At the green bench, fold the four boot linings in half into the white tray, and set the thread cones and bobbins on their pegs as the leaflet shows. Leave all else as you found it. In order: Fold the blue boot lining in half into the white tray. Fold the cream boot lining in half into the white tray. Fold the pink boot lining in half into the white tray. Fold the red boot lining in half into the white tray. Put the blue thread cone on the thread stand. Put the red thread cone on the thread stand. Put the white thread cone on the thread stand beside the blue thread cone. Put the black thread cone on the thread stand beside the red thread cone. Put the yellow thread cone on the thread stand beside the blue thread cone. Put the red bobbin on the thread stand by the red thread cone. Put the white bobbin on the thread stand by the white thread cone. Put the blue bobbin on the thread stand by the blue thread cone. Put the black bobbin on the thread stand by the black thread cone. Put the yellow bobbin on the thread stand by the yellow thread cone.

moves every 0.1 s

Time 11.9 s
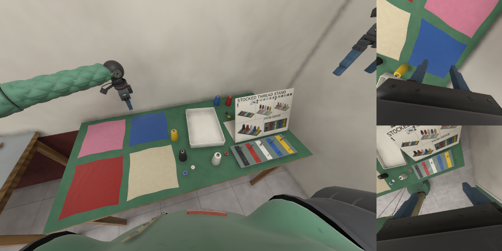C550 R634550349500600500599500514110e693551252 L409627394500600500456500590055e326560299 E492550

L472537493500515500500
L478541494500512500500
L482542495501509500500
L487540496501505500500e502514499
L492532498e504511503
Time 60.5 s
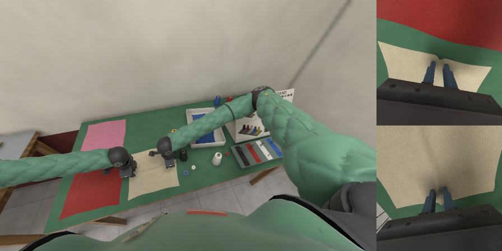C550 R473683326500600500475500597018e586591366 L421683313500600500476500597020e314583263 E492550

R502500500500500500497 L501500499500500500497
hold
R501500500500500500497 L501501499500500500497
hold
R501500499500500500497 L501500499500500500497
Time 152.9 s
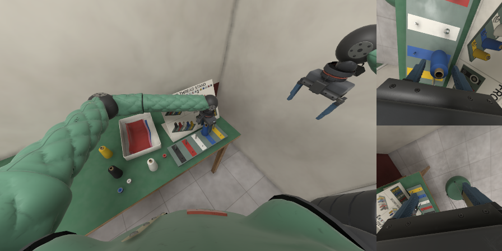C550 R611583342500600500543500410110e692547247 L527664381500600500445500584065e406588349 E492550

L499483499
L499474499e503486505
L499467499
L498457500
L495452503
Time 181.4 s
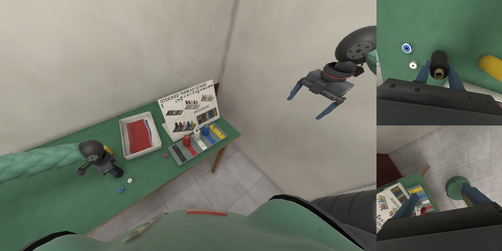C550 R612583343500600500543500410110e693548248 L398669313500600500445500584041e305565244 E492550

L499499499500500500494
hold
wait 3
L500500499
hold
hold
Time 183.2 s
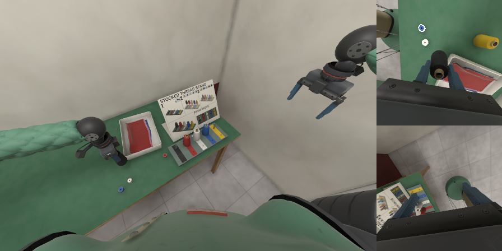C550 R612583343500600500543500410110e693548248 L414641321500600500445500584040e307560256 E492550

L545495519
L544498519e524509562
L545499519e527507562
L545499520
L545499520
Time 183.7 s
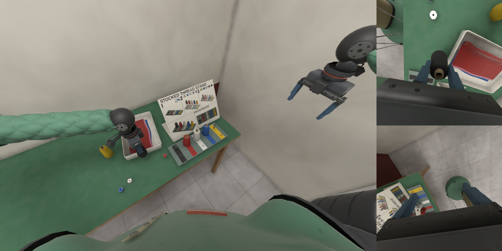C550 R612583343500600500543500410110e693547247 L439641331500600500445500584040e319565288 E492550

L544499520
L544499519
L545498519e538507548
L545498519e540505546
L544498519e540506542
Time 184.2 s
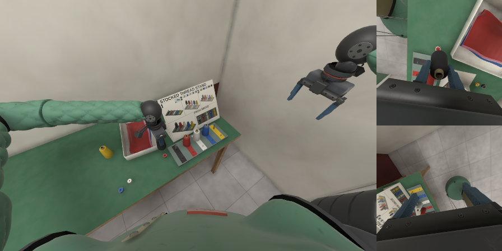C550 R612583342500600500543500410110e693547247 L461641341500600500445500584040e339570314 E492550

L539499517e537507535
L535500515
L527504512
L520507508
L511509504
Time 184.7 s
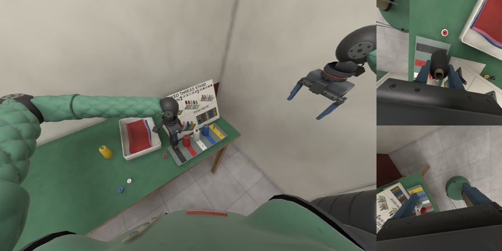C550 R612583342500600500543500410110e692547247 L478643349500600500445500584040e354573327 E492550

L505509501
L501506500
hold
hold
hold
L499503498
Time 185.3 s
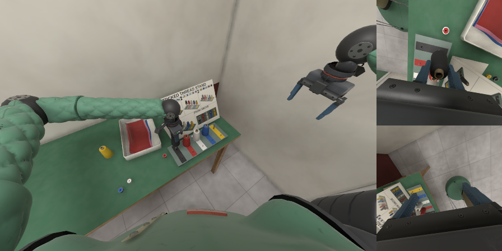C550 R612583342500600500543500410110e692547247 L479646350500600500445500584040e356575328 E492550

L499507498
L498511498
L498513498
L498514498
L499514499e504507501
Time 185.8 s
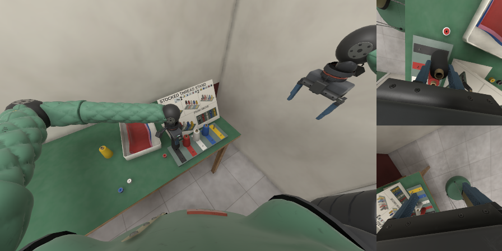C550 R612583342500600500543500410110e692547247 L479653349500600500445500584040e356579327 E492550

L500514499e505506502
L500514499
L499514499
L499513499
L499512498
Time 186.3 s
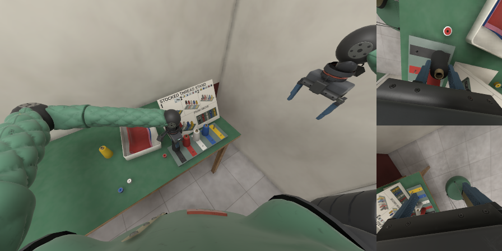C550 R612583342500600500543500410110e692547247 L479661349500600500445500584040e357583327 E492550

L499510499
L499507499
L500504499
hold
hold
L499499498
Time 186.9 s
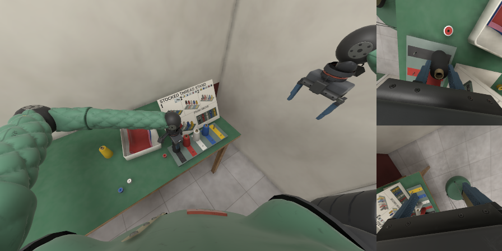C550 R612583342500600500543500410110e692547247 L479664349500600500445500584040e357585327 E492550

hold
hold
L499499499
L499499499500500500524
hold
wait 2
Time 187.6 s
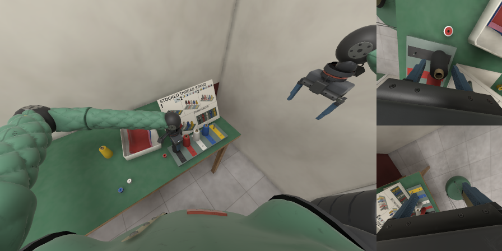C550 R612583342500600500543500410110e692547247 L479665349500600500445500584064e357585327 E492550

hold
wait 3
L499492499
L499484499
L499475499
L497468499e499481505
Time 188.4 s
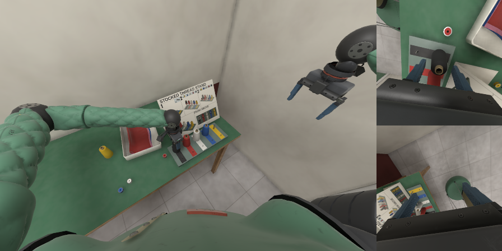C550 R612583342500600500543500410110e692547247 L479659349500600500445500584064e356582327 E492550

L488463499
L477463498
L463475496
L453488496
L450498495
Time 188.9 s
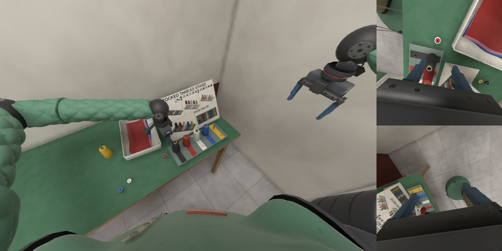C550 R611583342499600500543500410110e692547247 L465645348500600500445500584064e343572318 E492550

L449500496e466490465
L450501496e468490464
L450500496e469490462
L450500496
L450500497
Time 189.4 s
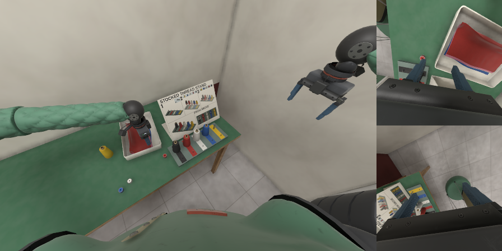C550 R612583342499600500543500410110e693547247 L441645347500600500445500584064e325567296 E492550

L449501496
L449500496
L449500496e480489461
L449500496
L451500496
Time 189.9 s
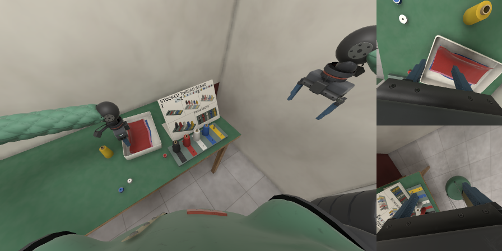C550 R612583342500600500543500410110e693548247 L411646346500600500445500584064e312562273 E492550

L450500496
L449501496
L450501496
L450505496e492491470
L453510496e494494474
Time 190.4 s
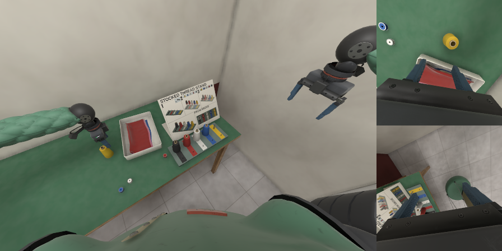C550 R612583343500600500543500410110e693548247 L385647344500600500445500584064e306558252 E492550

L463519497
L474528497
L487531498
L495529499
L499524499
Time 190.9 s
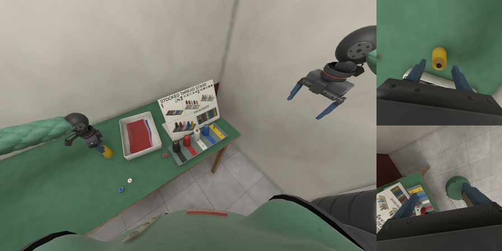C550 R612583343500600500543500410110e693548248 L373661344500600500445500584064e305560247 E492550

L500520499
L500514499
L500510499
hold
L500500499
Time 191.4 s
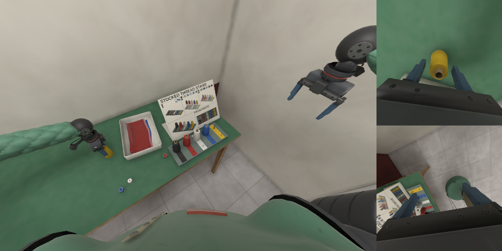C550 R612583343500600500543500410110e693548247 L373669343500600500445500584064e306563249 E492550

L500499499
hold
L500499499500500500494
hold
L499499499500500500494
L499499499500500500494
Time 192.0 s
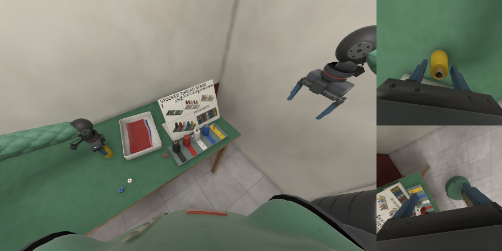C550 R612583343500600500543500410110e693548247 L373669343500600500445500584057e306563249 E492550

hold
L500499499500500500494
hold
L500499499500500500494
hold
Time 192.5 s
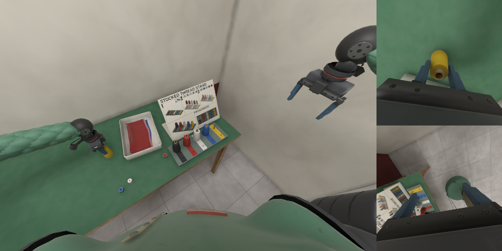C550 R612583343500600500543500410110e693548247 L373669343500600500445500584043e306563249 E492550

L500499500501500500494
hold
L500499499500500500494
hold
hold
L500491499
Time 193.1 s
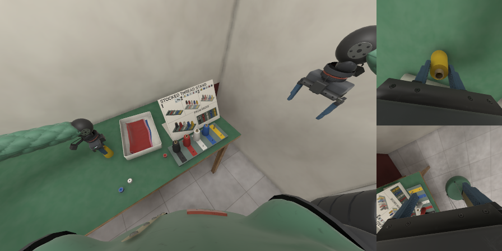C550 R612583343500600500543500410110e693548247 L373669343500600500445500584042e306563249 E492550

L500483499
L499474499e499490499
L500467499
L500457499
L502452499
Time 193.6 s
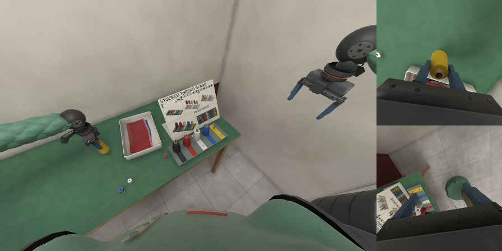C550 R612583343500600500543500410110e693548247 L373652343500600500445500584042e304558245 E492550

L508450500
L515451500
L527461501
L538470503e505495529
L546483503
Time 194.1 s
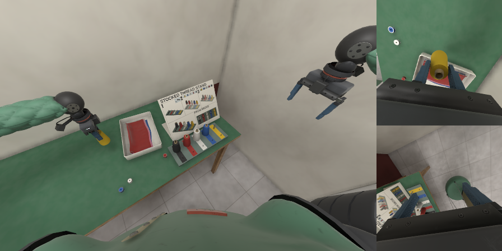C550 R612583343500600500543500410110e693548248 L384633345500600500445500584042e305554249 E492550

L549491503
L551497502
L551498502e514504547
R499498498 L550499502
L550498503
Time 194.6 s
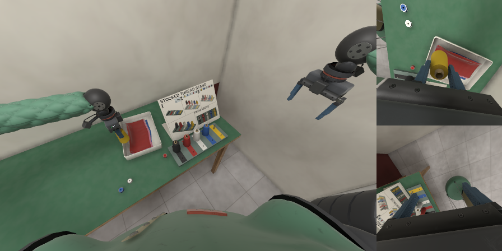C550 R612583343500600500543500410110e693547247 L414631346499600500445500584042e311556272 E492550

L550499502
L551499502e524505550
L550499503
L550498503
L549499503
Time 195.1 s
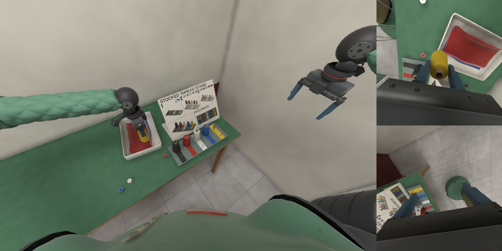C550 R612583342500600500543500410110e693547247 L441630348500600500445500584042e324560297 E492550

L549499504e533506546
L549499505e537505546
L549498507e539506544
L549498510e543507543
L548498513e543507540
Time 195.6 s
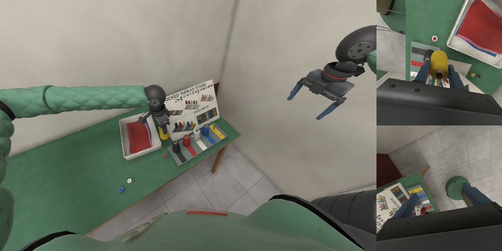C550 R612583342500600500543500410110e693547247 L468630353500600500445500584042e344563321 E492550

L548499515e545507538
L547499517e545506535
L545498519e545504532
L544498521e547503530
L545498523e547503528
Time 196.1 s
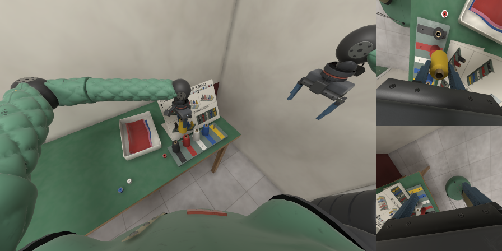C550 R611583342500600500543500410110e692547247 L493630363500600499445500584042e367564338 E492550

L544498524e547504525
L543498523e546504522
L543498523e546504520
L544498523e549503519
L542499523e549502517
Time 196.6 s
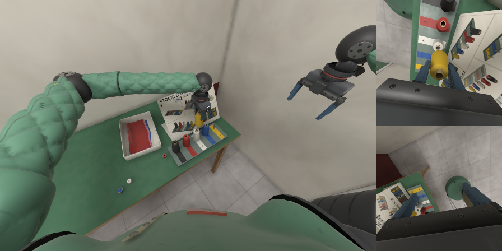C550 R611583342500600500543500410110e692547246 L514631375500600499445500584042e391565349 E492550

L543498524
L543498523
L544499523
L541502523
L532511518e541507505
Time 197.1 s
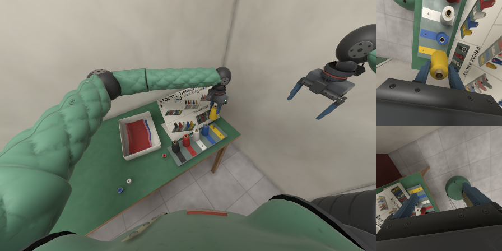C550 R611583342500600500543500410110e692547247 L538631388500600499445500584042e415567356 E492550

L522521512
L510525505
L501525501
L498518499
L499512498
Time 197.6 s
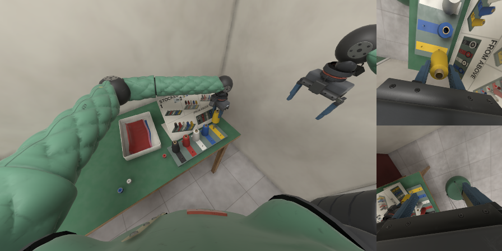C550 R611583342500600500543500410110e692547247 L544644392500600500445500584042e423573355 E492550

L500506498
hold
hold
hold
L498498499
hold
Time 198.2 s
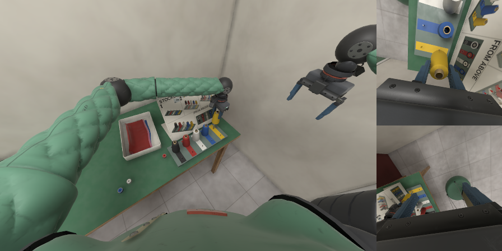C550 R611583342500600500543500410110e691547247 L544646392500600500445500584042e423574355 E492550

L498498499
L498497498
hold
hold
hold
